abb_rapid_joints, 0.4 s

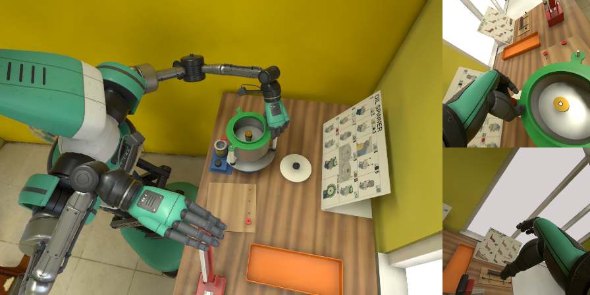R joints 133 63 -80 123 -113 93 -116, 452 -219 571, 49 -9 -87, 85 -15 50, 96, tips 15 -12 123, 21 106 124, 4 106 125, -13 107 122, -28 104 102. L joints 62 48 -41 81 89 -81 -42, 562 243 230, -1 1 -100, -44 90 1, 16, tips 15 -25 124, 15 -68 125, 6 -43 74, -10 -40 66, -21 -39 60. Torso joints 288. Base. Camera 574 -343 1129, -18 47 -86, 97 21 -8
T_ROB_R: MoveAbsJ [133.4,63.1,-79.7,123.3,-113.1,92.6,-116.2], vmax, fine, tool0;
T_ROB_R: g_MoveTo 96.0;
T_ROB_R: Set_thumb [15.0,-12.0,123.1];
T_ROB_R: Set_index [21.1,105.7,124.2];
T_ROB_R: Set_middle [4.0,106.3,125.3];
T_ROB_R: Set_ring [-12.5,106.7,121.6];
T_ROB_R: Set_little [-28.2,104.4,102.2];
T_ROB_L: MoveAbsJ [62.4,47.6,-41.3,80.9,88.7,-81.1,-41.6], vmax, fine, tool0;
T_ROB_L: g_MoveTo 15.6;
T_ROB_L: Set_thumb [15.1,-25.2,124.0];
T_ROB_L: Set_index [14.9,-68.2,125.3];
T_ROB_L: Set_middle [5.9,-43.4,73.9];
T_ROB_L: Set_ring [-9.8,-40.1,66.0];
T_ROB_L: Set_little [-21.2,-38.9,59.5];
Set_torso [288.1];
Set_base [0.0,0.0,0.0];

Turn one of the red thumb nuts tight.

T_ROB_R: MoveAbsJ [133.4,62.9,-79.7,123.2,-113.2,92.6,-116.1], vmax, fine, tool0;
T_ROB_L: MoveAbsJ [65.3,43.3,-41.9,73.4,87.5,-81.1,-44.5], vmax, fine, tool0;
T_ROB_L: g_MoveTo 15.8;
T_ROB_L: Set_thumb [15.3,-25.0,124.0];
T_ROB_L: Set_index [14.6,-68.2,125.2];
T_ROB_L: Set_middle [5.8,-43.5,74.0];
T_ROB_L: Set_ring [-9.9,-40.4,65.7];
T_ROB_L: Set_little [-21.0,-38.9,59.6];
Set_base [-0.2,0.0,0.0];
